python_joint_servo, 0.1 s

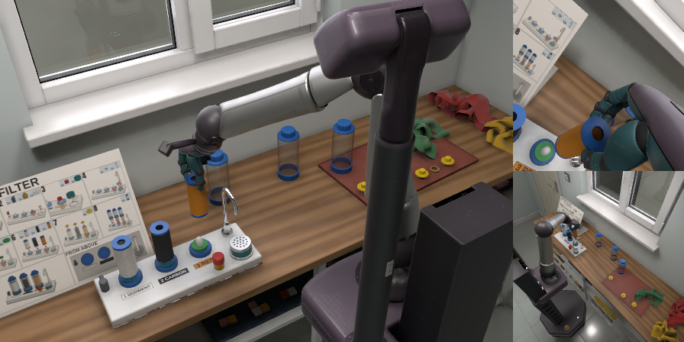R joints -8 14 32 105 -45 41 66, 485 248 1055, -2 1 -100, 100 2 -2, 39, tips 15 19 124, 24 72 125, 6 73 125, -10 43 56, -22 42 51. Torso joints 667. Base. Camera -507 595 1868, 70 -37 -61, -49 -87 -4
arm.servo_j([-0.145, 0.251, 0.557, 1.825, -0.781, 0.710, 1.148])
arm.gripper.move(0.039)
arm.move_thumb(0.015, 0.019, 0.124)
arm.move_index(0.024, 0.072, 0.125)
arm.move_middle(0.006, 0.073, 0.125)
arm.move_ring(-0.010, 0.043, 0.056)
arm.move_little(-0.022, 0.042, 0.051)
torso.move(0.667)
base.move(0.000, 0.000, 0.000)

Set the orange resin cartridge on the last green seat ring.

arm.servo_j([-0.232, 0.322, 0.516, 1.878, -0.941, 0.673, 1.364])
arm.gripper.move(0.024)
arm.move_thumb(0.016, 0.030, 0.122)
arm.move_index(0.024, 0.067, 0.124)
arm.move_middle(0.006, 0.068, 0.124)
arm.move_ring(-0.011, 0.043, 0.055)
arm.move_little(-0.021, 0.041, 0.052)
